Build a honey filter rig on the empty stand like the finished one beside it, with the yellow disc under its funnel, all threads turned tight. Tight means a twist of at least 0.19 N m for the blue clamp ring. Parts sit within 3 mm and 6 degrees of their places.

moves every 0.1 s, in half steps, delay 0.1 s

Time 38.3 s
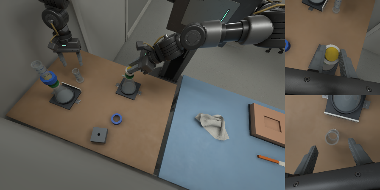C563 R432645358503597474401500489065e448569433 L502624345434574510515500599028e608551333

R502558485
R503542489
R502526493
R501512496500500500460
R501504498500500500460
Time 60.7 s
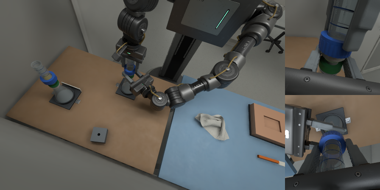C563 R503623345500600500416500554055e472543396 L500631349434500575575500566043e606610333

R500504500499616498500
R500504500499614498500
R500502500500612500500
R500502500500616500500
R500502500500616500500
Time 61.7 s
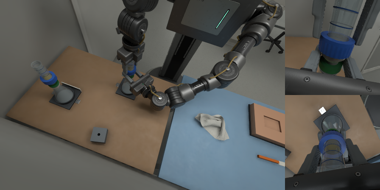C563 R503623345500600500580500561055e470548395 L500631349434500575575500566043e606610333

R500504500500614500500
R500504500500600500500
R500504500500560500500 L500500500
R500504500500524500500
hold
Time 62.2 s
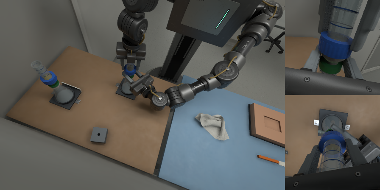C563 R503623345500600500600500501055e470548394 L500631349434500575575500566043e606610333

hold
R500500500500500500500
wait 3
R500500500500500500511
hold
R500502500500498500500
Re502492501
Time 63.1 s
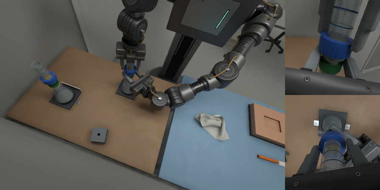C563 R503623345500600500600500500064e470548395 L500632349434500575575500566043e606610333

R501502502
R502500501500472500500e510472505
R502500501501428502500e522444512
R502498499500394500500e531434512
R500498500500380500500
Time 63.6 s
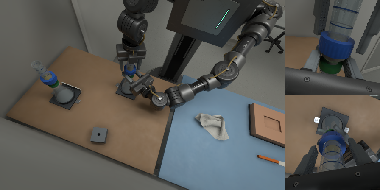C563 R503624345500600500596500529066e472542396 L500632349434500575575500566043e606610333

R498500501500378500500
R500500500500378500500e507484504
R500500500500378500500
R502498499500376500500
R500500500500376500500e509484503
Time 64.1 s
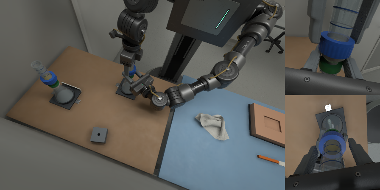C563 R503624345500600500526500597066e476535397 L500631349434500575575500566043e606610333

R500500500498376501500
R500500500498378501500e501498502
R500500500500376500500
R500500500500378500500
R500500500500378500500
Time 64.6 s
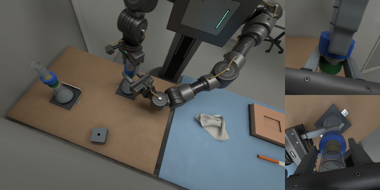C563 R503624345500600500423500564066e477533398 L500632349434500575575500566043e606610333

R502498501500378500500e498506499
R502498499500378500500
R500500500500378500500
R500500500500378500500
R501500502500376500500e498504499
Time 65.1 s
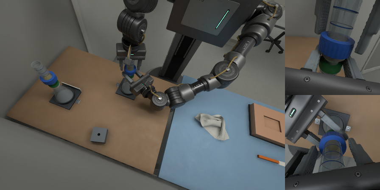C563 R503624345500600500405501469066e477533398 L500632349434500575575500566043e606610333

R500500500500376500500
R500500500500378500500
R500500500500378500500
R502498501500378500500
R502498499500378500500e496506499
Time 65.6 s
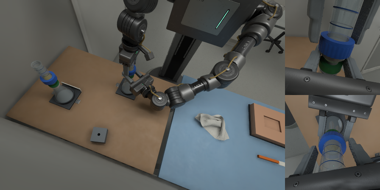C563 R503624345500600501468501405066e477533397 L500631349434500575575500566043e606610333

R500500500500404500500
R498502501500448500500
hold
hold
R502498499500502500460
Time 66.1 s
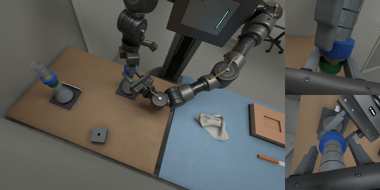C563 R503624345500600500520500402066e477533397 L500632349434500575575500566043e606610333

R502500499500500500460
R502500499500500500460
R500500500500500500460
R500500500500502500490
R500500500500528500490
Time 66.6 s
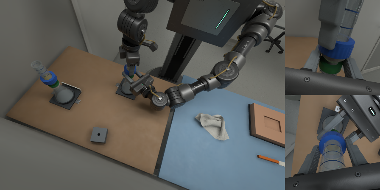C563 R503624345500600500520500402054e477533397 L500631349434500575575500566043e606610333

R500500500500572500490
R500500500500606500500
R500500500500620500500
R500500500500622500500
R500500500500622500500
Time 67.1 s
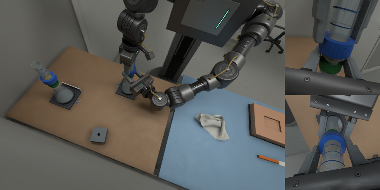C563 R503624345500600500444501417054e475537397 L500631349434500575575500566043e606610333

R500500500500622500500e494510500
R500500500500622500500e502494501
R500500500500624500500e505490503
R501500502500624500500
R501500502500622500500
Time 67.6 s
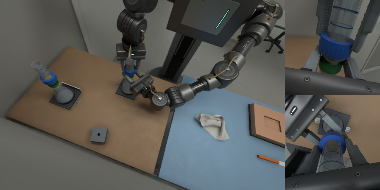C563 R503624345500600500400500504054e474537397 L500631349434500575575500566043e606610333

R500500500500622500500e502498499
R502500499500624500500e506490500
R502500499500622500500
R502500499500622500500
R500500500500622500500e498502501
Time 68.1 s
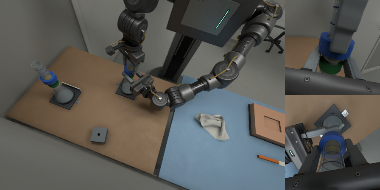C563 R503624345500600500451500587054e474538397 L500631349434500575575500566043e606610333

R500500500500622500500e502492501
R502500501500624500500
R502500499500624500500e498506499
R500500500500622500500e501500502
R500500500500622500500e505490503
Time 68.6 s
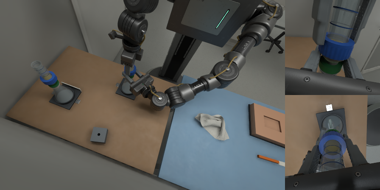C563 R503624345500600500548500587054e474538396 L500631349434500575575500566043e606610333

R502500499498624501500
R502500499500622500500
R500500500500622500500e498502501
R500500500500594500500e506486505
R500500500498550501500
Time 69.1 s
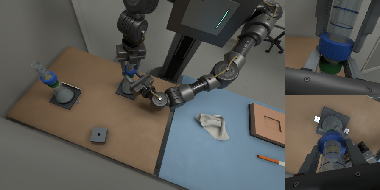C563 R503624345500600501599500516054e474538396 L500631349434500575575500566043e606610333

R502500499498516501500
R500500500
R500500500500500500500
R500500500500500500512
hold
hold
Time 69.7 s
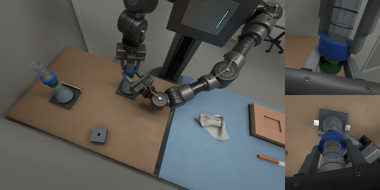C563 R503624345500600500600500502054e475537397 L500631349434500575575500566043e606610333

hold
hold
hold
R500500500500490500500
R500500500500450500500
R502500499500410500500e507488502
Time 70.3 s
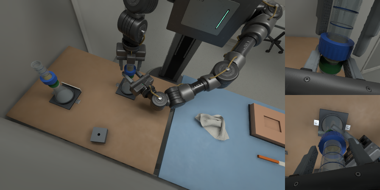C563 R503624345500600500600500504066e475537397 L500632349434500575575500566043e606610333

R502498499500386500500
R501498502500380500500
R501500502500378500500e509484503
R500500500500378500500
R500500500501380502500e502498499
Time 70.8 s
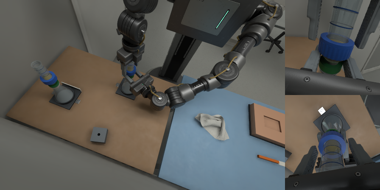C563 R503624345500600500553500585066e477533397 L500632349434500575575500566043e606610333

R500500500500380500500
R500500500500380500500
R500500500500380500500
R502498499498378501500e496504499
R502500499500380500500
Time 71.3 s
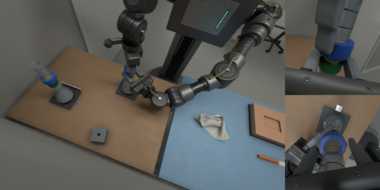C563 R503624345500600500457500590066e477533397 L500632349434500575575500566043e606610333

R500500500500380500500
R500500500500380500500e500500500
R500498500500380500500
R501500502500380500500
R500500500500380500500
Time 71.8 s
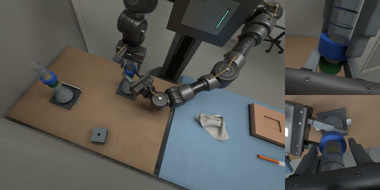C563 R503624345500600500402500522066e476534397 L500631349434500575575500566043e606610333

R500500500500390500500e501500502
R502498499498428501500
hold
R500500500500494500500
R500500500
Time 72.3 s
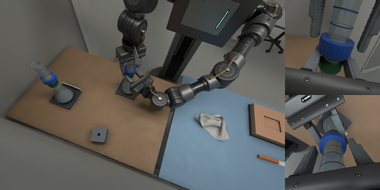C563 R503624345500600500412500452066e477533398 L500632349434500575575500566043e606610333

hold
R500500500500500500460
R500500500500500500460
R500500500500500500460
R500500500500500500490
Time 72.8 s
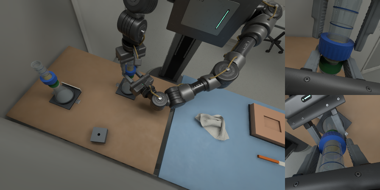C563 R503624345500600500412500452055e477533397 L500632349434500575575500566043e606610333

R500500500500510500490
R500500500500550500490
R500500500500592500500
R500500500500616500500
R500500500500620500500
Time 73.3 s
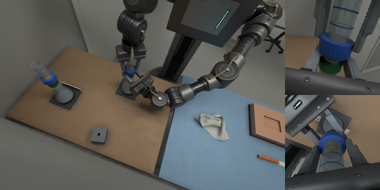C563 R503624345500600500402500480055e476535397 L500631349434500575575500566043e606610333

R500500500500622500500e493510498
R500500500500622500500
R501500502500624500500
R500500500500622500500e493512498
R502500499500622500500e502494501
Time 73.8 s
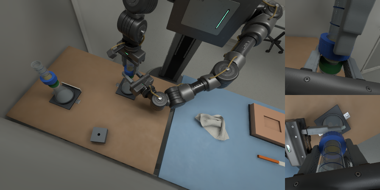C563 R503624345500600500431500572055e474538397 L500631349434500575575500566043e606610333

R502500499500624500500
R502500499500624500500e500500500
R500500500500624500500
R500500500500622500500e503494503
R500500500500616500500e505492503
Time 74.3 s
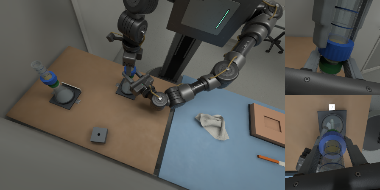C563 R503625345500600500526500597055e474539396 L500631349434500575575500566043e606610333

R502500499500600500500
R500500500500578500500
R500500500498560501500
R500500500498546501500
R500500500500496500500 L500500500500500500500
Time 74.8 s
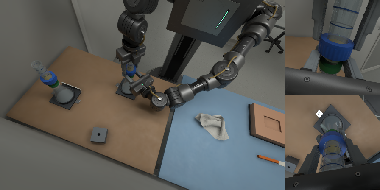C563 R503625345500600500584500554054e474539396 L500631349435500576576500565043e605610334

hold
hold
hold
hold
R502500501500508500500
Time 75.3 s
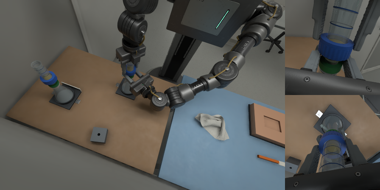C563 R503625345500600500584500555054e474539396 L500631349434500575575500566043e606610334

R502500501500522500500
R501500502500530500500e502498499
R500500500500534500500e505490503
R500500500500536500500e509484502
R500500500500538500500 L498500499
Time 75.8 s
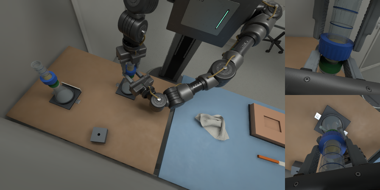C563 R504625345500600500591500541054e474538396 L500631349437500578578500563043e604610335

R500500500500528500500
hold
hold
R500500500
hold
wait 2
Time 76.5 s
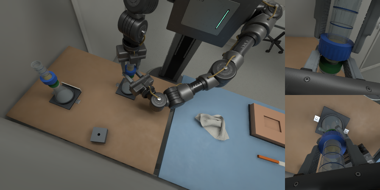C563 R503625345500600500596500529054e475537397 L500631349436500577577500564043e604610335

R500502500
hold
hold
R498502501500504500532 L499500498500496500538
hold
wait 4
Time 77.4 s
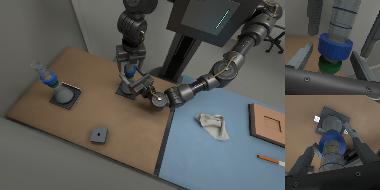C563 R503625345500600500596500527086e474538397 L500631349435500576576500565081e605610334

R502488499 L506500492
R502466499 L519500478
R502438499 L534498461
R502418499e526440526 L548498450
R502404501e539424532 L556498442
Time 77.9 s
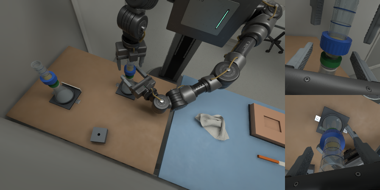C563 R503619345500600500596500527086e475535398 L503632345435500576576500565081e608610332

R502396501e543426531 L559500437
R502406501e539442526 L552500443
R500426500e537450520 L539500455
R498458501e529464514 L521500473
R498480501 L509500487
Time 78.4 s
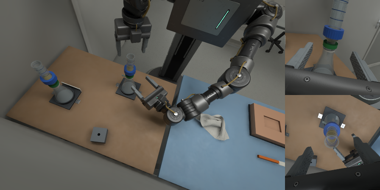C563 R504597345500600500596500527086e484519405 L515631332435500576576500565081e616610326

hold
hold
hold
R502500499
hold
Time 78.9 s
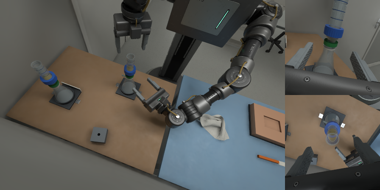C563 R503595345500600500596500527086e486517406 L516631330435500576576500565081e616610326

hold
hold
hold
hold
hold
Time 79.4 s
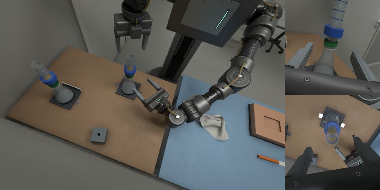C563 R503595345500600500596500527086e486517406 L516631330435500576576500565081e616610326

hold
hold
hold
hold
hold
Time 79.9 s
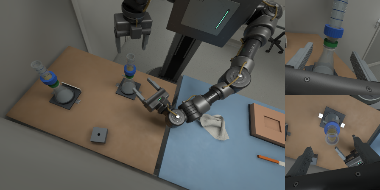C563 R503595345500600500596500527086e486517406 L516631330435500576576500565081e616610326

done
